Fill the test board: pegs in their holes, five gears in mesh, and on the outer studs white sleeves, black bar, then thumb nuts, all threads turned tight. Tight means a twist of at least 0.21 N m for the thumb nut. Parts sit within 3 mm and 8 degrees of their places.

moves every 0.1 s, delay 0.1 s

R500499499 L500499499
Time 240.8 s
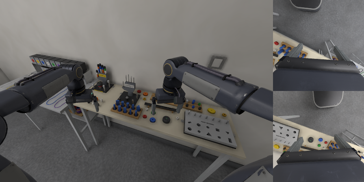C537 R534601341500600500400500490110e571539272 L432611353500600500400500490110e423543276

B503498497
B509493490
B519485481
B528477471
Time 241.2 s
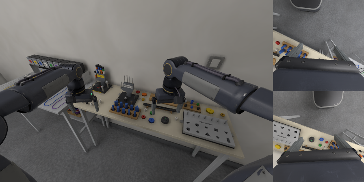C537 R534600342500600500400500490110e571539273 L432611353500600500400500490110e423543275

B536471463
B542466456
B546462451
R501500499 B549459447
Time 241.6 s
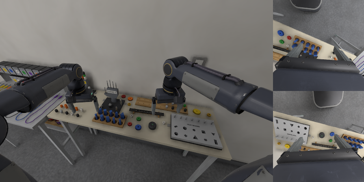C537 R534600342500600500400500490110e569539271 L432611353500600500400500490110e421543272

B551458446
B550458447
B549459448
B545463452
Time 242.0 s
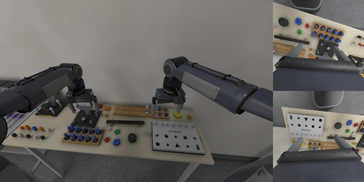C537 R534601341500600500400500490110e571539272 L432611353500600500400500490110e423543275

B540468458
B533473465
B524480475
B515488484
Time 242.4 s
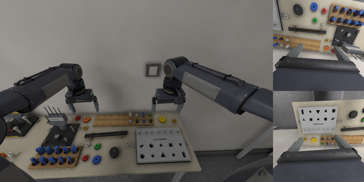C537 R534601341500600500400500490110e571539271 L432611352500600500400500490110e423543275

hold
hold
hold
hold
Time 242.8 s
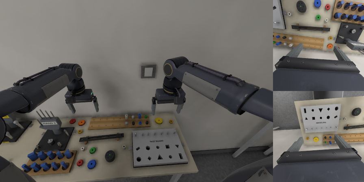C537 R534600341500600500400500490110e572539272 L432611353500600500400500490110e424543276

hold
hold
hold
R510503496500501500500 L491504492500500500493
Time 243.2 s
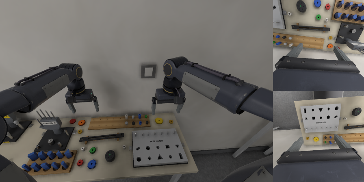C537 R534601341500600500400500490110e571539272 L432611353500600500400500490110e423543276

R523507492 L481509483500500500478
R538511487500502500500 L469515472
R548513485500503500500 L460520465500501500463
R553516483500504500500 L455523461
